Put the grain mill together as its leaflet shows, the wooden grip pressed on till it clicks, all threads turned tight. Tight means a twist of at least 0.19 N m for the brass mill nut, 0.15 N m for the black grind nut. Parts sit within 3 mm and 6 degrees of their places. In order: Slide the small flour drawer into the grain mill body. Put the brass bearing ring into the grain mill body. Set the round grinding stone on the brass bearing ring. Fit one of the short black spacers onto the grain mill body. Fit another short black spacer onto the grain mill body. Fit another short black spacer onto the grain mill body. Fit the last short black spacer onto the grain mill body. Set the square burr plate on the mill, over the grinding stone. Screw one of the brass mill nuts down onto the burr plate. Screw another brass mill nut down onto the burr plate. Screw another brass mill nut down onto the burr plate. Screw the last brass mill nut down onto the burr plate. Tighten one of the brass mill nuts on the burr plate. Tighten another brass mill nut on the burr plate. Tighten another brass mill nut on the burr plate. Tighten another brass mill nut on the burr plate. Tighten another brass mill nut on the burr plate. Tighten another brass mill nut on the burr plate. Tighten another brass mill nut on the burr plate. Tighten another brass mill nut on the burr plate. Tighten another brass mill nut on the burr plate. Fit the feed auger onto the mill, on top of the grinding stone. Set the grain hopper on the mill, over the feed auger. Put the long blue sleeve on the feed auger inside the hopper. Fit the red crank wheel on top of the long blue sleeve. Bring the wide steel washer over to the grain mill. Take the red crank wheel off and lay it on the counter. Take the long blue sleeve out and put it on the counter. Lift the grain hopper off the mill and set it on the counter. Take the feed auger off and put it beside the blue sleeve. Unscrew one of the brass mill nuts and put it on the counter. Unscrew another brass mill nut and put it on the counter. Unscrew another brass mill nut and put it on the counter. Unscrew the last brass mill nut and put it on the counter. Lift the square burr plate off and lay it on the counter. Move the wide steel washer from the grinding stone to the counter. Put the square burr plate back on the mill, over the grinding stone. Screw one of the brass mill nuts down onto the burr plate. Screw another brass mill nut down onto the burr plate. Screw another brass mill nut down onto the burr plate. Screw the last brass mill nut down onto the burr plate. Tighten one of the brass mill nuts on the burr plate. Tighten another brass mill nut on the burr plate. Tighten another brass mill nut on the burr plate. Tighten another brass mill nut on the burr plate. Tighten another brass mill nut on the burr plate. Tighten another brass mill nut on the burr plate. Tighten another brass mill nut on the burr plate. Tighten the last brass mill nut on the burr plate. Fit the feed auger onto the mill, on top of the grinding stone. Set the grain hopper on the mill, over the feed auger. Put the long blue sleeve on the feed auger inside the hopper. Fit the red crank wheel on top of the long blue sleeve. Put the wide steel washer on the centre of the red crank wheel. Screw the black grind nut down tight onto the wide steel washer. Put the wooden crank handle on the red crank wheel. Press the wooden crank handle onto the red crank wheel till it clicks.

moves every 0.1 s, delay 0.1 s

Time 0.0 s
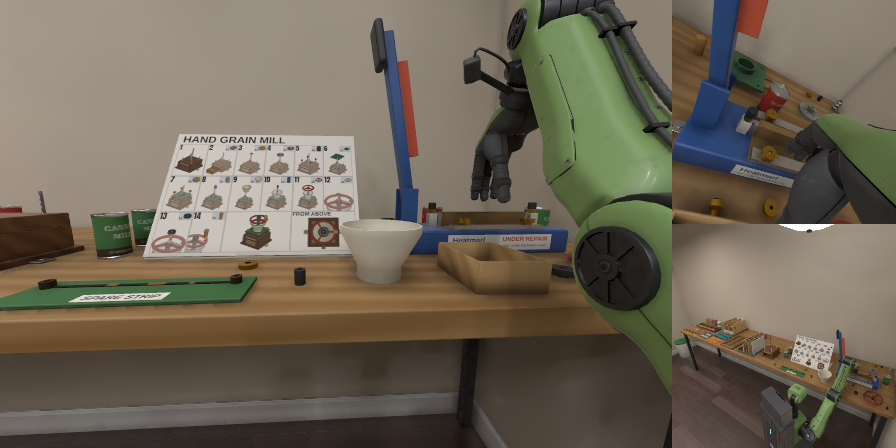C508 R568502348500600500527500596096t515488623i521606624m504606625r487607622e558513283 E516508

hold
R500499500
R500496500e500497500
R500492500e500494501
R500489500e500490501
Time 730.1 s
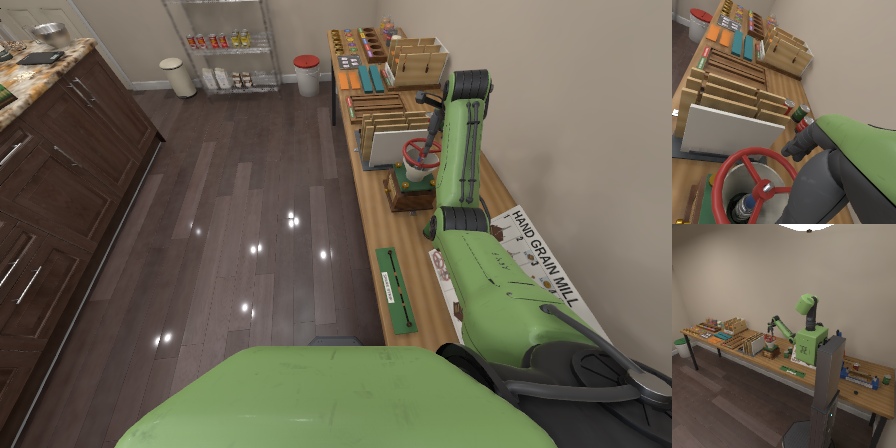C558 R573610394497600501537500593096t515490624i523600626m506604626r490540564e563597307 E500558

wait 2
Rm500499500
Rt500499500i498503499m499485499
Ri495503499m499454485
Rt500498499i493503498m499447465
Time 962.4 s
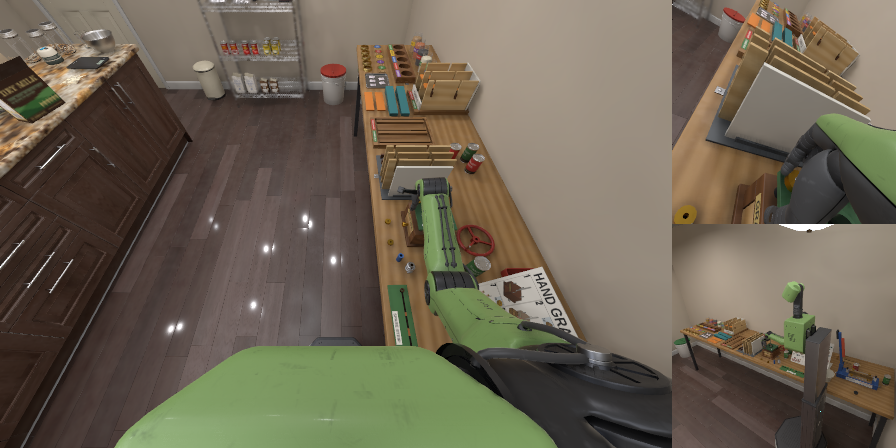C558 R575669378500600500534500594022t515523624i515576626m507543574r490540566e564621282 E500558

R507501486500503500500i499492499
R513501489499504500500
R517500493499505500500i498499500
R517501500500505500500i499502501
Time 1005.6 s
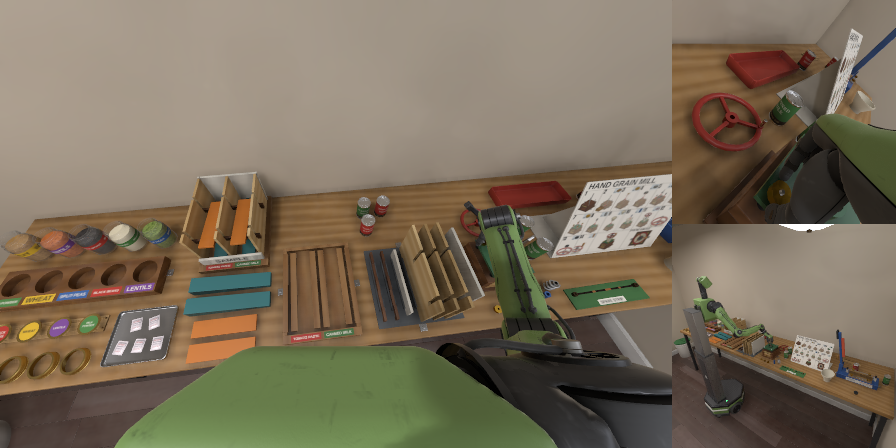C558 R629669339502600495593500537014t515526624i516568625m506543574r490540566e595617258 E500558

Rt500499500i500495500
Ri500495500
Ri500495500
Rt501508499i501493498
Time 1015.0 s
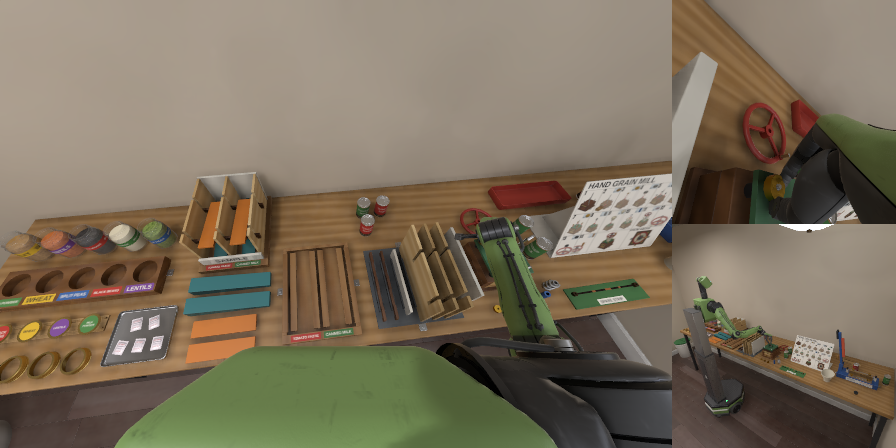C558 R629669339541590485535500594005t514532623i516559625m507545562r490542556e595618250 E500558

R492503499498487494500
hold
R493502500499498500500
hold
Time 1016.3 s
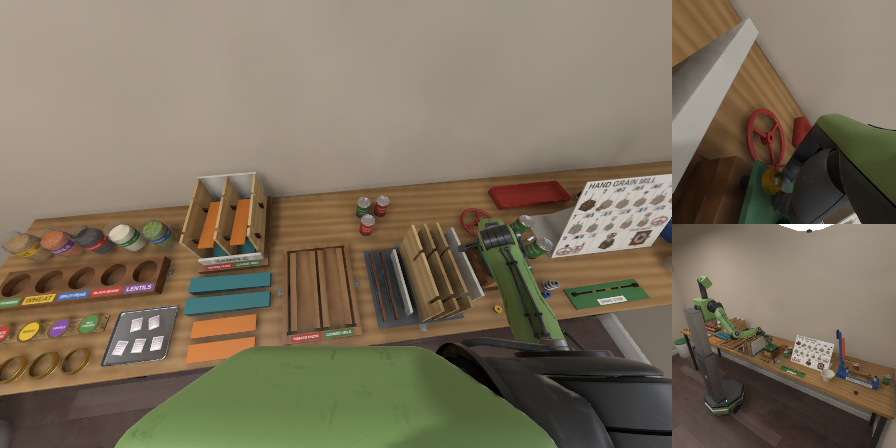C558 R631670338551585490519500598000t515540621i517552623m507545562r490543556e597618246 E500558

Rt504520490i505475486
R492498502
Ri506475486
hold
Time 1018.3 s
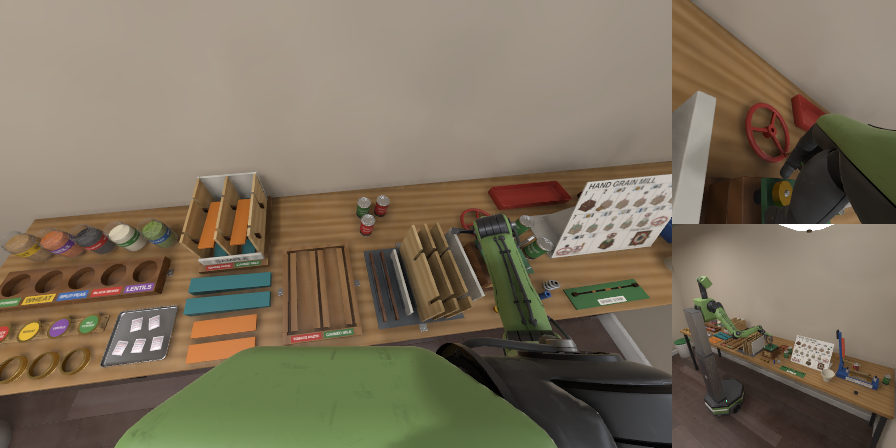C558 R627670339531593482549501587019t515523624i515572626m506543574r490540566e594619253 E500558

R501499499504517506500
R502499499505517506500
R502499500506517505500
R502499499505517505500i500499500
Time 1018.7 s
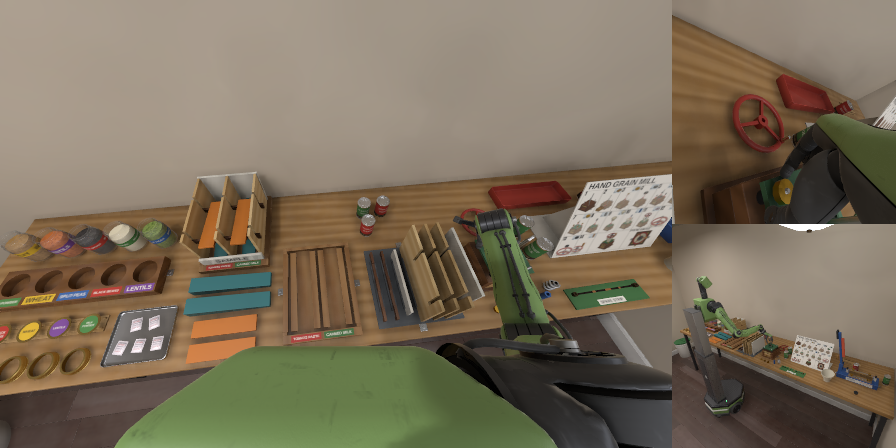C558 R627670339516597483571500570019t515523624i515572626m506543574r490540566e594618256 E500558

R502500499505517505500i499499500
R502500499506516505500
R501500498507516504500i499499500
R502500498507517504500i500498500
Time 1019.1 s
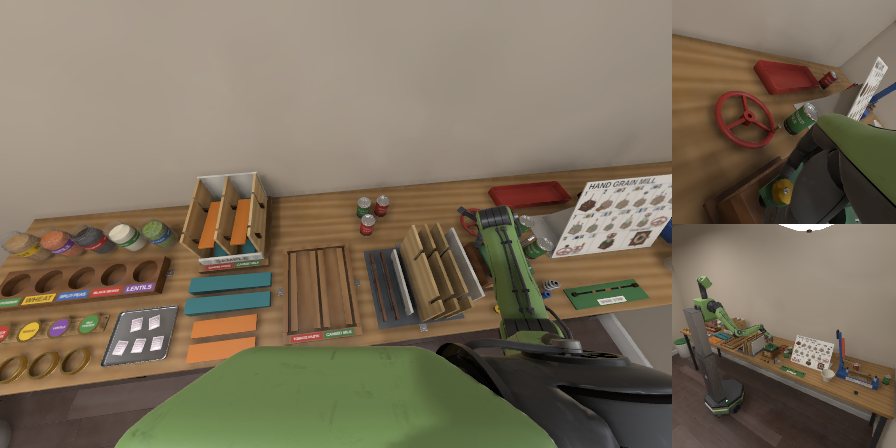C558 R627669339507599488584500554019t515523624i515572626m506543574r490540566e594618258 E500558

R502501498508517504500
R501501498508516504500i500498500
R500501498506511502500
hold
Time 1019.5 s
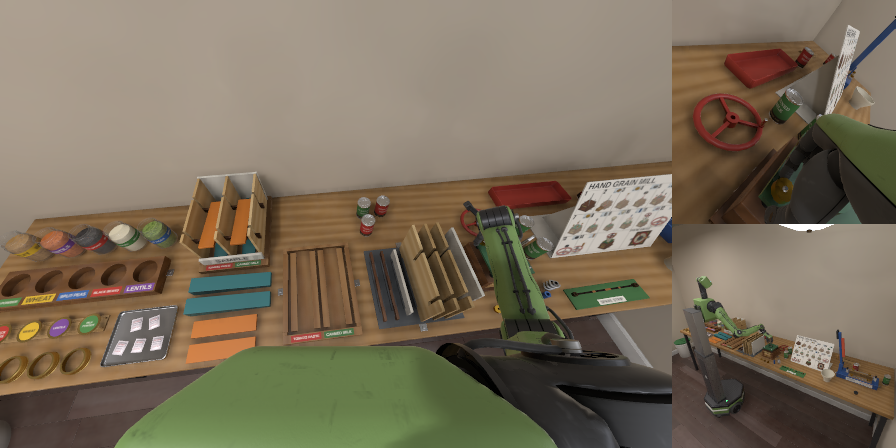C558 R627669339500600499595500532018t515524624i515570626m506543574r490540566e594618257 E500558

hold
Rt500499500
Ri499500500
hold
R502500500499501500500i499501500
R504500500
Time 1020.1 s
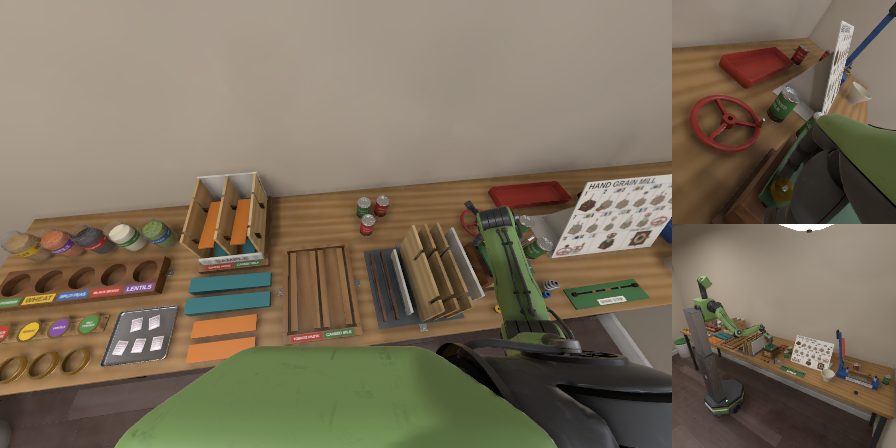C558 R628669339500600500595500531019t515523624i515570625m506543574r490540566e594618257 E500558

R500500499500500500500i500501500
R493500498500498500500
R489500500500495500500
R489500505500493500500
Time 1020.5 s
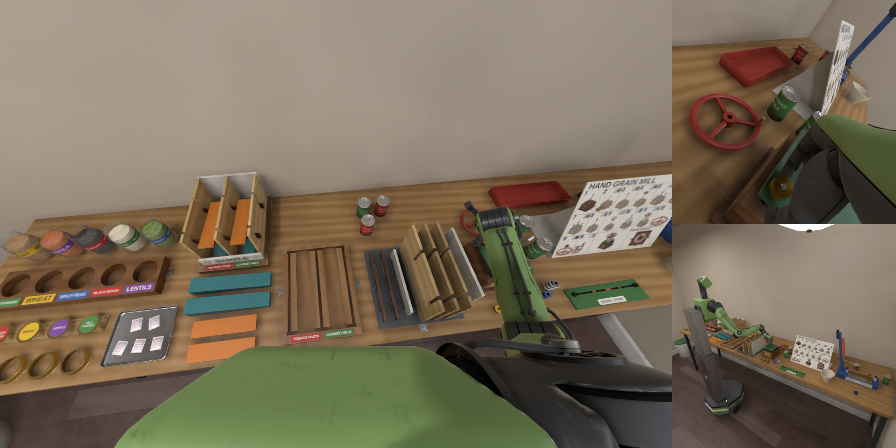C558 R626669338500600499595500532020t515523624i515572626m506543574r490540566e594618256 E500558

R487500507500492500500
R485500505500493500500i501495499
R485500498500495500500i501493499
R487500492i501492499
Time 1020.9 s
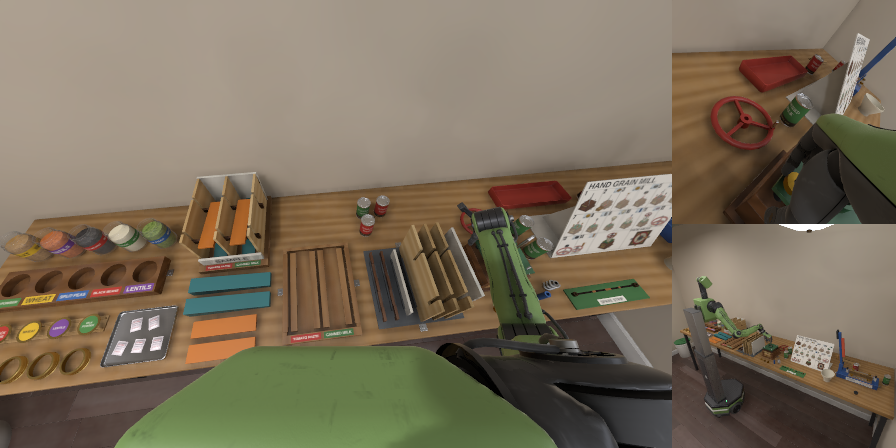C558 R621669340500600499591500542021t515523624i515574626m506543574r490540566e593620254 E500558

R492500486500501500500i500494499
R498500485500505500500
R504501485500507500500
R509501489500509500500
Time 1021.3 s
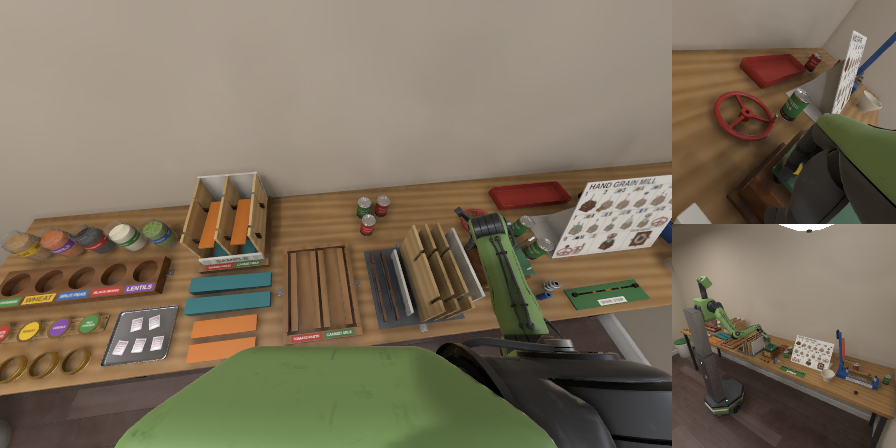C558 R619669335500600500592500539017t515523624i516565624m506543574r490540566e594620251 E500558

R513501494500509500500i498504501
R514501501500507500500i498506502
R513501507499504500500i498508502
R511501512500501500500i498510502
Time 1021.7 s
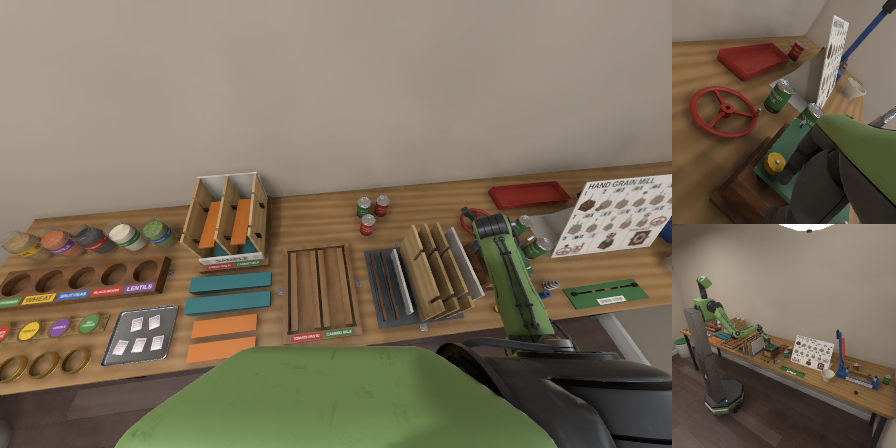C558 R625669334500600499596500529017t515523624i515566625m506543574r490540566e595619253 E500558

R506501516500497500500i499509501
R499500518500493500500
R492500516500492500500
R488500510500492500500
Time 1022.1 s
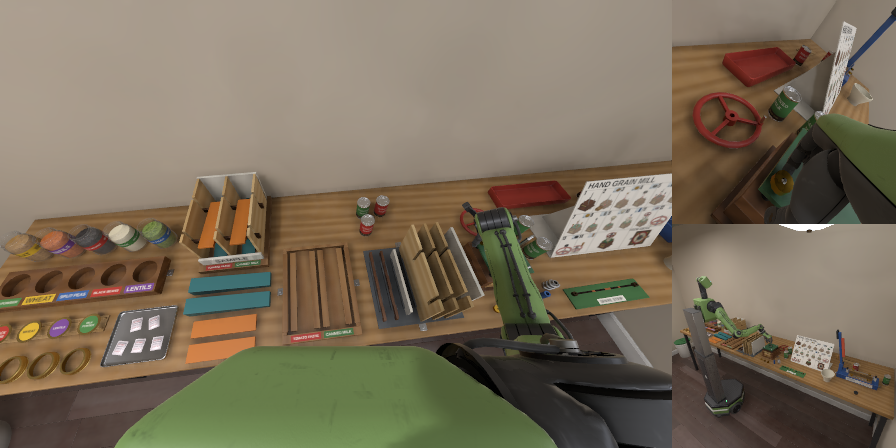C558 R625669339500600499593500536022t515523624i514577626m506543574r490540566e593619256 E500558

R486500503501493500500i501496500
R487500496500495500500i501496500
R490500491500498500500i501495499
R493500487500501500500i500495499
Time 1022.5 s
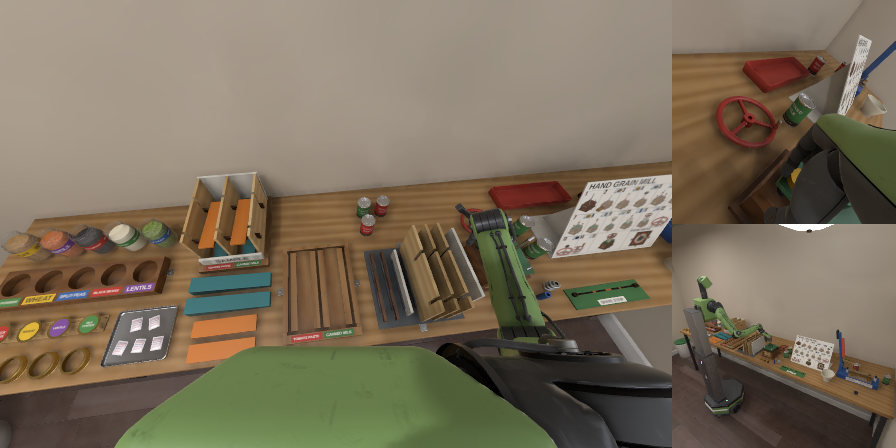C558 R620669339500600499590500543021t515522624i515575626m506543574r490540566e593620254 E500558

R498500485500505500500i500494499
R504500484499507500500
R510500487500509500500i498500500
R514501493500509500500i498503500
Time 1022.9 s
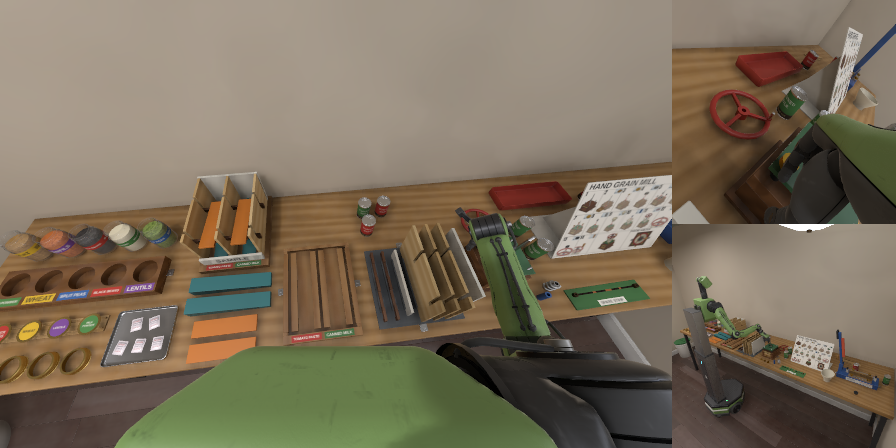C558 R621669334500600500594500535017t515522624i516566625m506543574r490540566e595620250 E500558

R515501501500507500500i498504500
R514501507499505500500i498507501
R510501512500501500500i499509502
R505501516500497500500i499509501
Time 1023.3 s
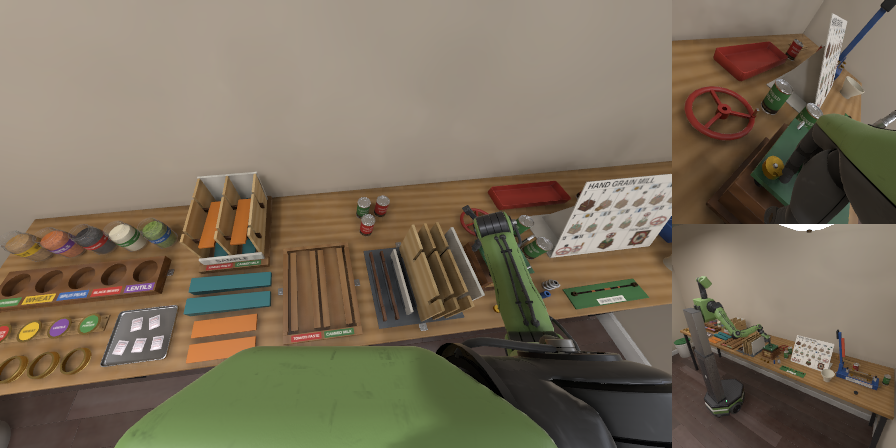C558 R626669335500600499596500529019t515523624i514570625m506543574r490540566e595618254 E500558

R499499518501493500500
R493499516500491500500i500501500
R488499510500492500500i500498500
R486499503500493500500i501496500
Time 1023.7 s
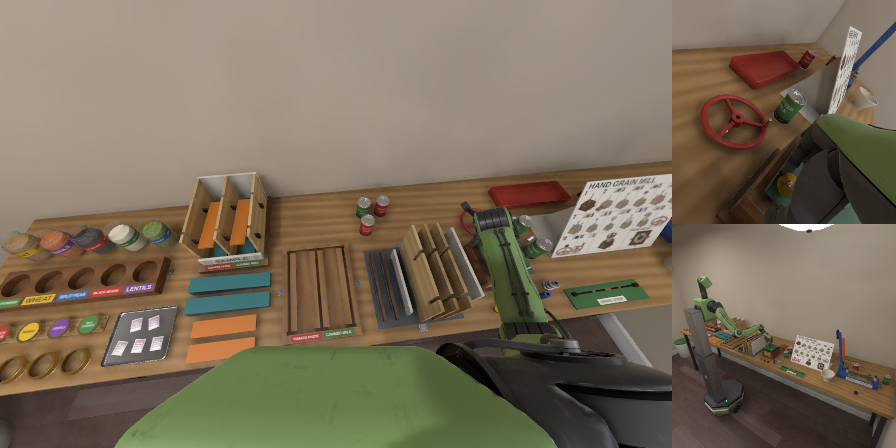C558 R623669340500600499592501539022t515522624i514576626m506543574r490540566e593619256 E500558

R488500495i501496500
R490500491500498500500i501495500
R494500488500501500500i500496500
R498500485500504500500i499495499
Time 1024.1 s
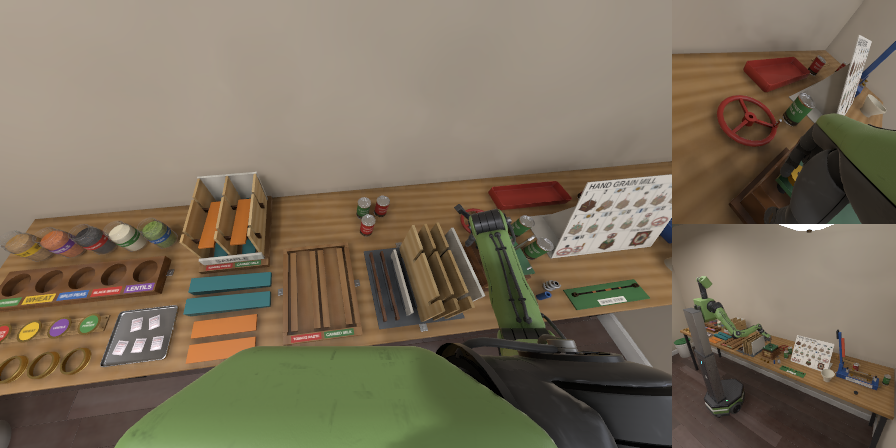C558 R619669338500600500591500542020t515522624i517572626m506543574r490540566e593620252 E500558

R504501484500507500500i498496499
R510501486500509500500i498500500
R514501492500509500500i498504501
R515502500499508500500i498506501
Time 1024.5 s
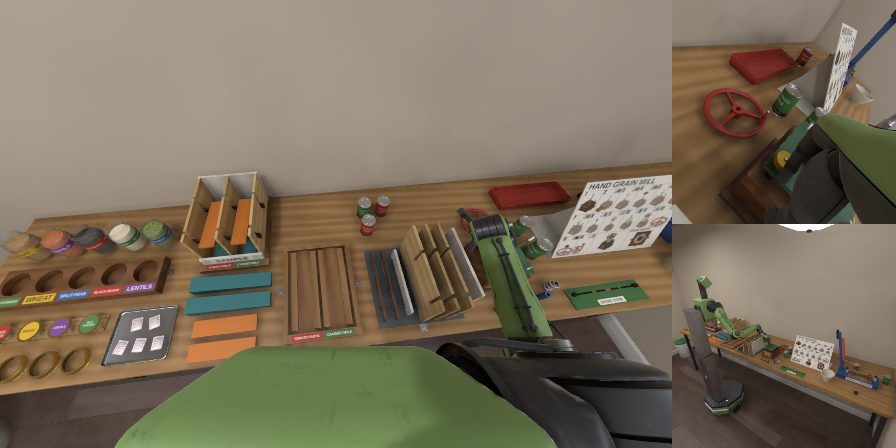C558 R621669334500600500594500534017t515522624i515565625m506543574r490540566e595620250 E500558

R513501508i499506501
R510500513500501500500i499508501
R505499515501497500500i499507501
R499499517501494500500
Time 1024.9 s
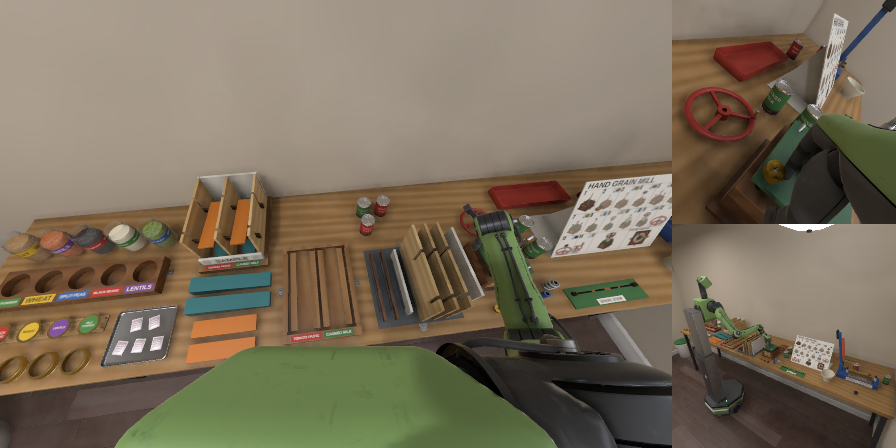C558 R626669336500600499596500529020t515523624i514573626m506543574r490540566e595618254 E500558

R493499515500492500500i501499500
R488499510500491500500i501497500
R486499503500493500500i501495499
R488500496500495500500i501496499
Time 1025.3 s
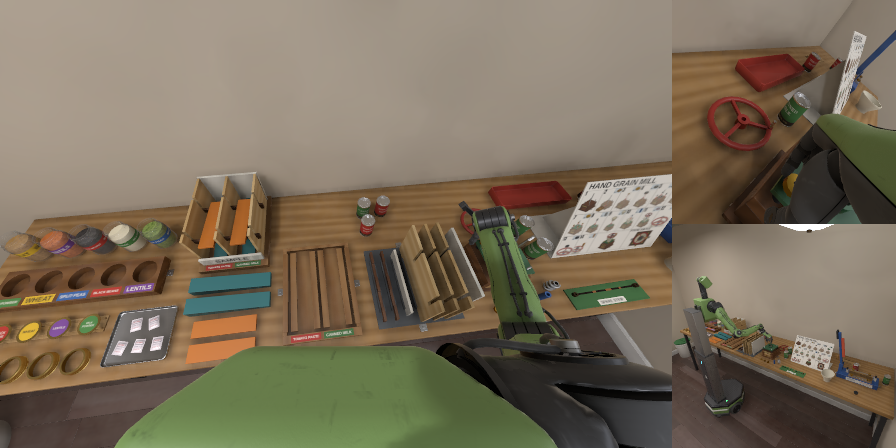C558 R622669340500600499591500541021t515522624i515574626m506543574r490540566e593619255 E500558

R491500491i500496499
R494500487500501500500i500497500
R498500485500505500500i499497500
R504501484500508500500i498497499
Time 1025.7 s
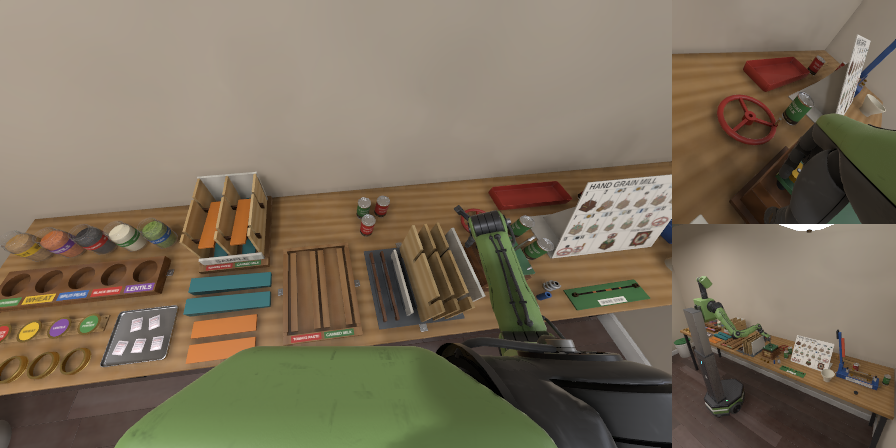C558 R619669337500600500591500542019t515522624i517570625m506543574r490540566e593620252 E500558

R510501487500509500500i498500500
R514501492499509500500i498504500
R515501500499507500500i499505501
R513501508500505500500i499506501
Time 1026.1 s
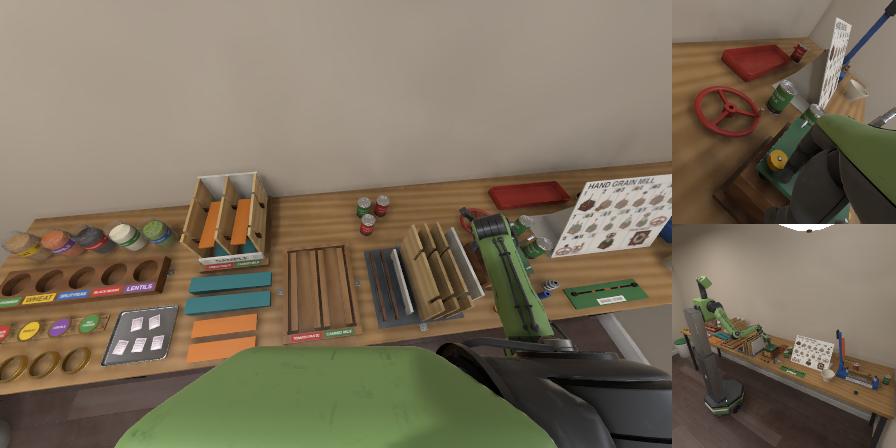C558 R623669333500600499595500530018t515523624i515567624m506543574r490540566e595619252 E500558

R509500512500501500500i499505501
R504499515500497500500i500505501
R498499517501493500500
R493499515501491500500
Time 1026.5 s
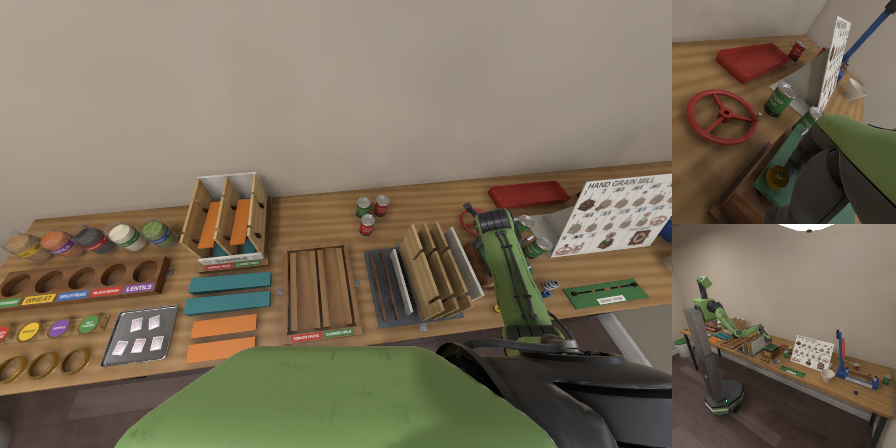C558 R626669337500600499595501531021t515523624i514575626m506543574r490540566e594618255 E500558

R488499509500492500500i501496500
R486499503500493500500i501495500
R488500496500495500500i500495499
R490500491i500495499
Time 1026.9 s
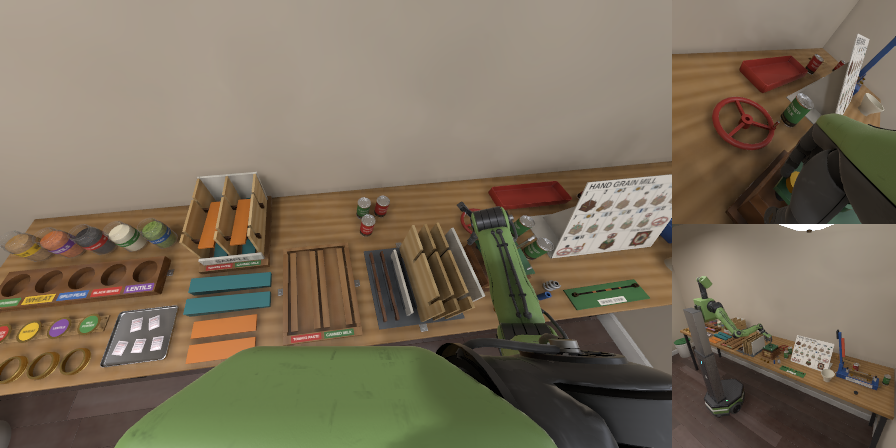C558 R621669340500600499591500541021t515522624i515573626m506543574r490540566e593619255 E500558

R494500487500501500500
R498500485500505500500
R504501485500507500500
R509501487500509500500
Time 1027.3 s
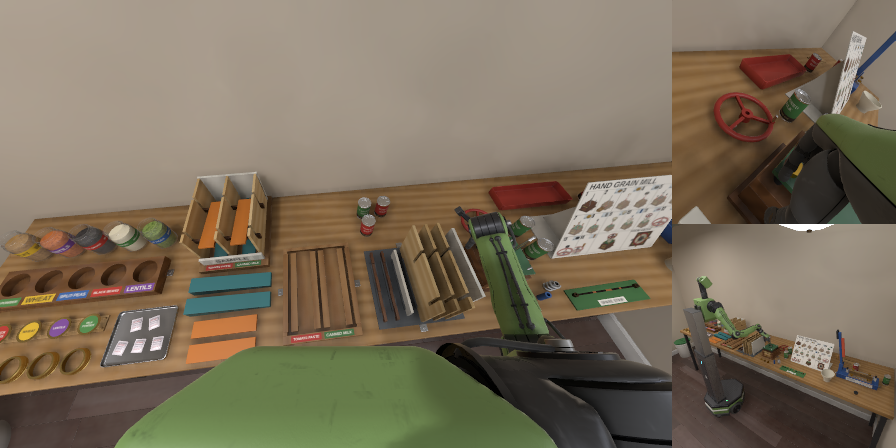C558 R619669335500600500592500539017t515522624i516566625m506543574r490540566e594620251 E500558

R514501493499509500500i498505501
R516502500499508500500i498506501
R513501508i498507501
R510500513500501500500i499508501
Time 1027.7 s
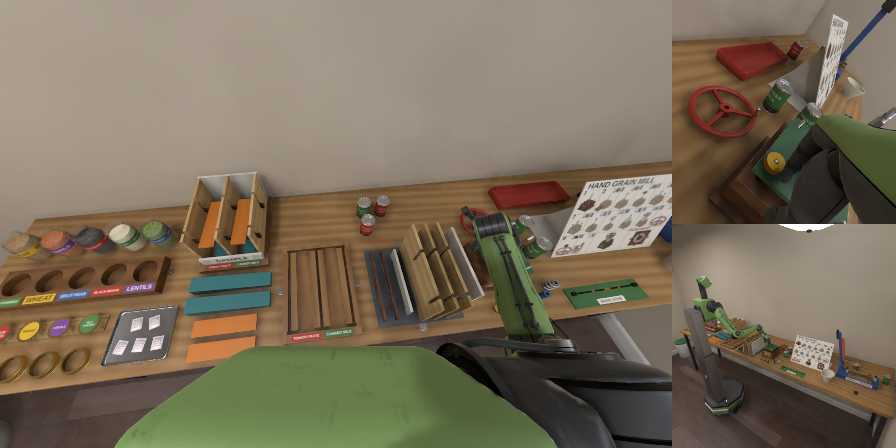C558 R624669334500600499596500529017t515523624i515567625m506543574r490540566e595619252 E500558

R506500511500499500500i499507501
R502499508
Ri501499500
hold
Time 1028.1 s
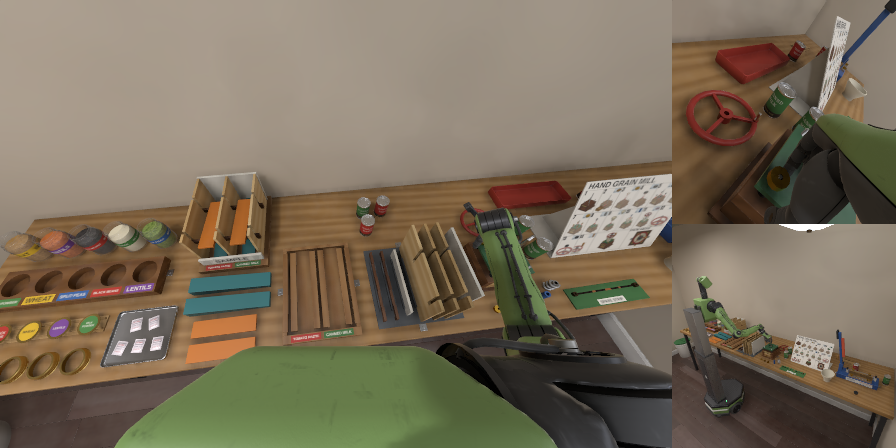C558 R626669337500600499596501529022t515523624i514576626m506543574r490540566e594618255 E500558

R500500499i501497499
Ri501496499
R499500501500499500500i500495499
R497499507500496500500i500494500
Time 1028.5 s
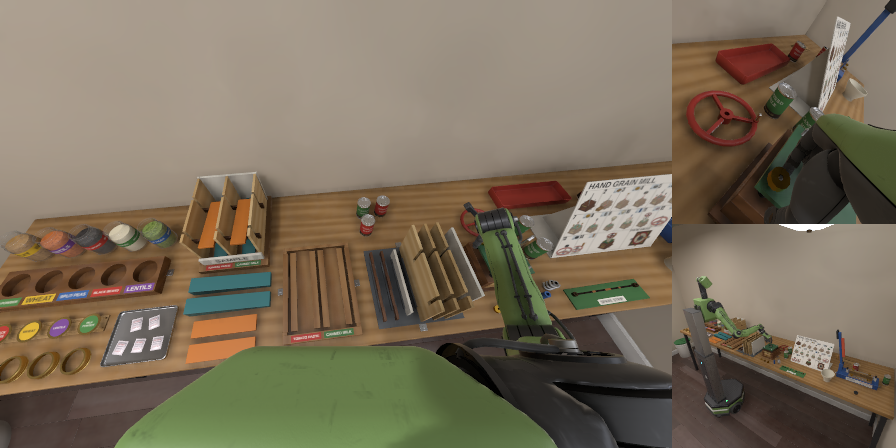C558 R626669337500600499596500530021t515522624i515575625m506543574r490540566e594618255 E500558

R494499511500493500500
R491499510500492500500i501493499
R487499506501493500500i501491499
R485500501501494500500i501491499
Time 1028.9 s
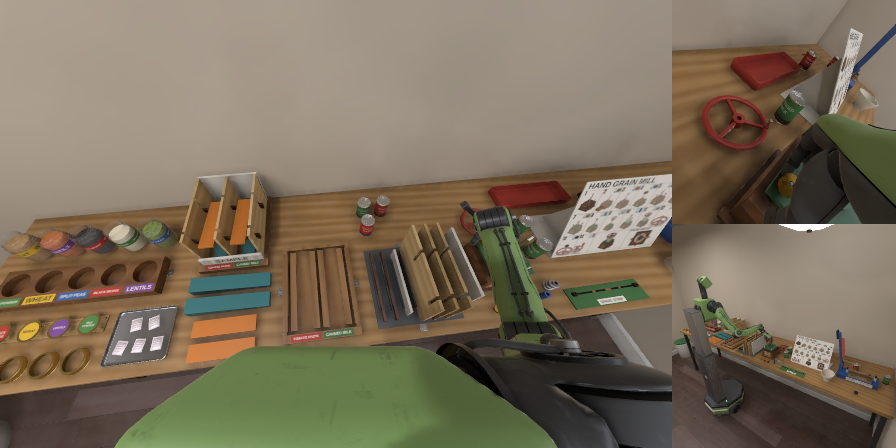C558 R624669340500600499592500538021t515522624i514575626m506543574r490540566e593619256 E500558

R486500494500496500500i501491499
R489500488499499500500i501492499
R495500485500503500500i500498499
R501501486500506500500i499502500
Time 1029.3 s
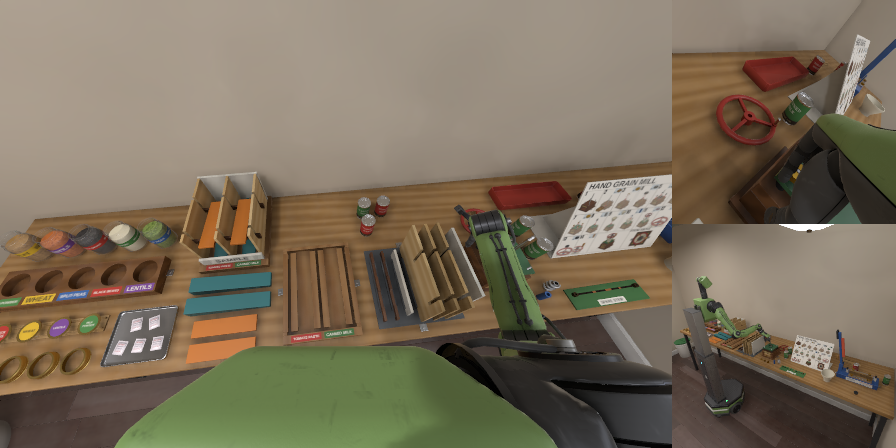C558 R619669337500600499591500542017t515522624i516565625m506543574r490540566e593620253 E500558

R506501489500508500500i499504500
R510501493499509500500i499507501
R513501497499508500500i499508501
R514501504500505500500i499510502
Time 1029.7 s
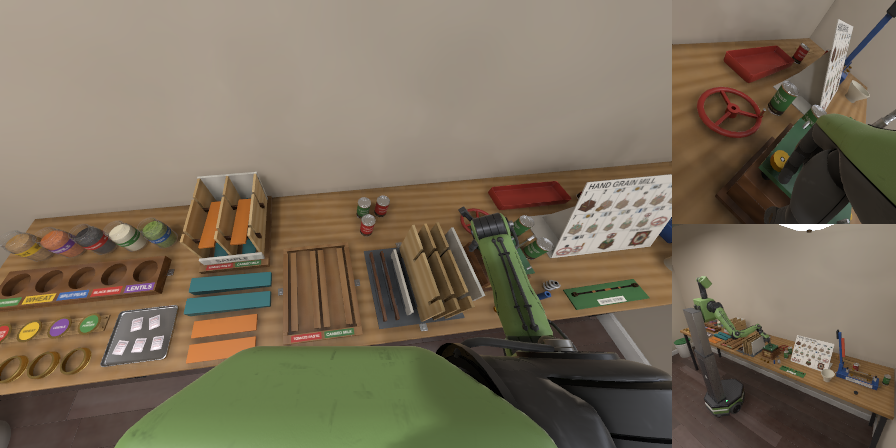C558 R623669333500600499595500530016t515523624i516564624m506543574r490540566e595619251 E500558

R513501510i499511502
R509501515500498500500i499511502
R502501517500495500500
R495500515500493500500
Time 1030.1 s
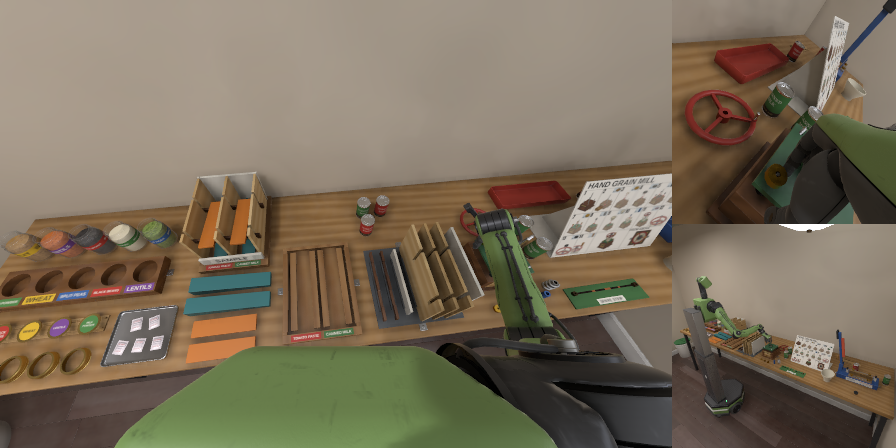C558 R626669337500600499595500530022t515523624i515576626m506543574r490540566e594618254 E500558

R491499510500492500500i500497500
R488498505500493500500i500495499
R487499500500494500500i501494499
R489500494i501494499
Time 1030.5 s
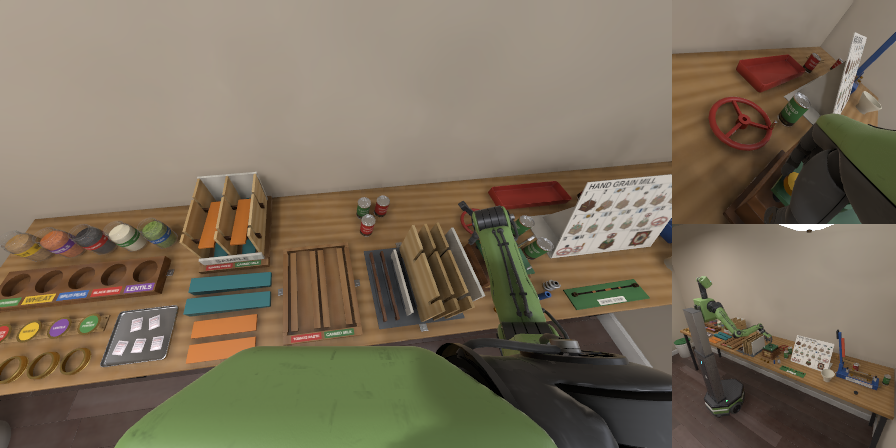C558 R622669340500600499592500540022t515522624i515575626m506543574r490540566e593619256 E500558

R491501489i500493499
R495500485500503500500
R501500484500506500500
R507500486500508500500
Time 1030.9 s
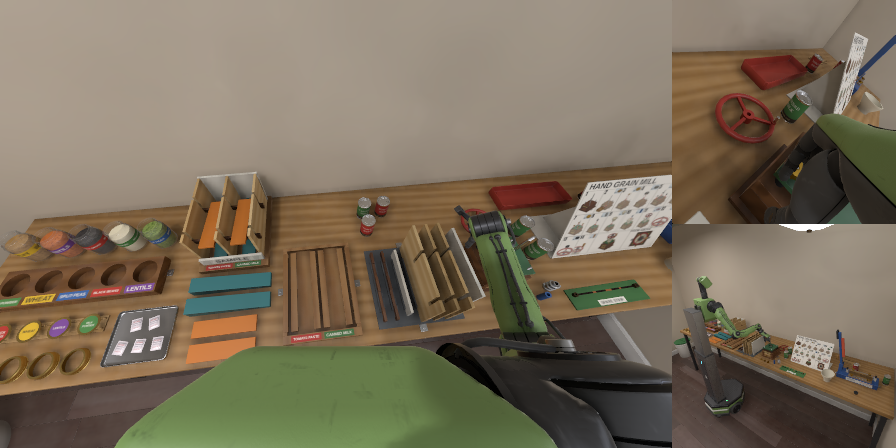C558 R619668335500600500592500539017t515522624i516566624m506543574r490540566e594620251 E500558

R512501490500509500500i498503501
R514502497500508500500i498505501
R514501504500506500500i499506501
R512501510i499509501
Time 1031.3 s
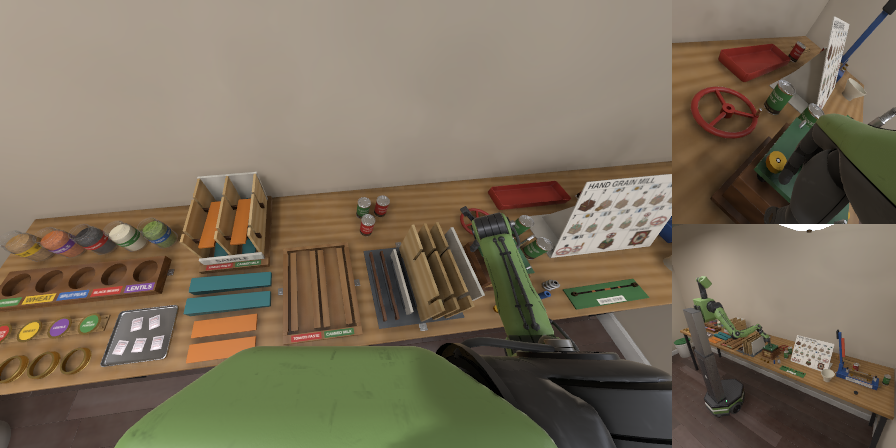C558 R623669334500600500595500530016t515523624i515564624m506543574r490540566e595619251 E500558

R509501514500499500500i499510502
R503501517500495500500i499508501
R496499517500492500500
R490499512500492500500i501499500
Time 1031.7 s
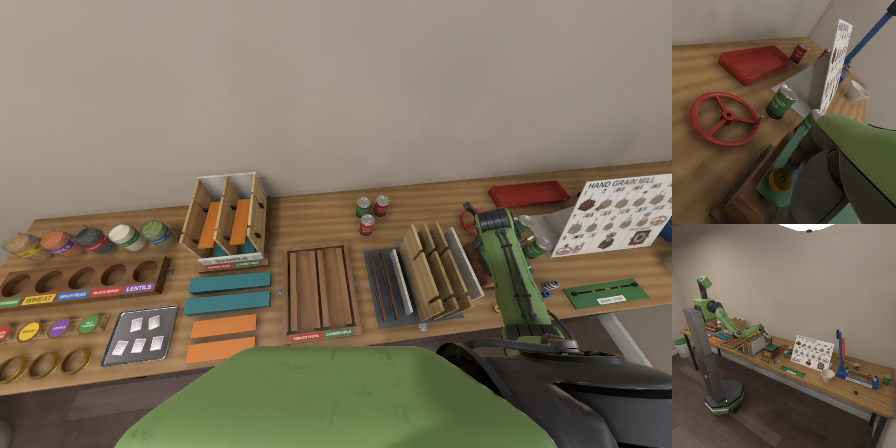C558 R625669338500600499595500532022t515523624i514576626m506543574r490540566e594618255 E500558

R487499506500493500500i501497500
R487499499500494500500i501496500
R489500493i500495499
R492500489
